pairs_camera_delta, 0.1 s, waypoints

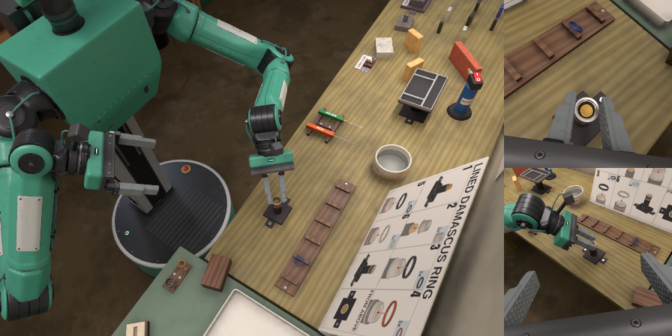R -208 -5 766, 89 11 45, 20 79 -58, 110. L 64 79 982, 15 97 19, -99 14 3, 25. Camera 939, -11 -56 -82

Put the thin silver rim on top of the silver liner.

R: position x=+0 y=+1 z=+0 rotation rx=+0.0 ry=+0.0 rz=+0.0 | L: position x=+0 y=+1 z=+2 rotation rx=+0.4 ry=-0.1 rz=-0.6 grip=-5
